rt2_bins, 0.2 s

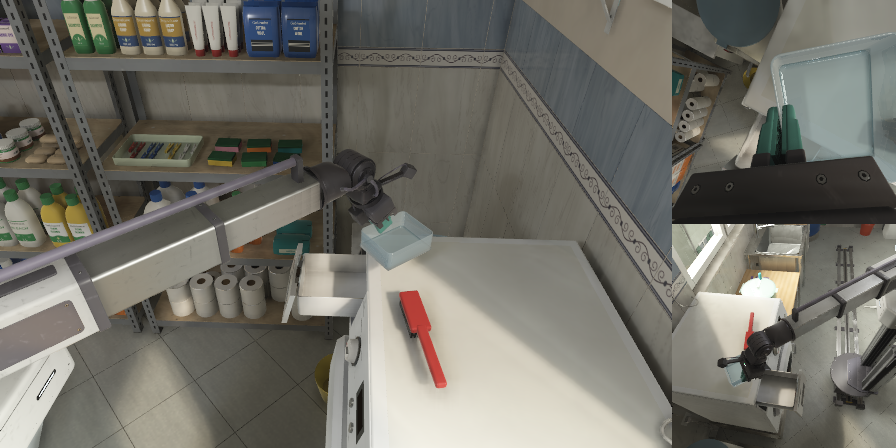R 662 555 1242, 36 28 -89, 61 -79 0, 2. Base. Camera 603 -266 1869, -4 79 -61, 100 5 0

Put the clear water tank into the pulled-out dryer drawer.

0 111 132 128 128 128 98 255 128 128 128
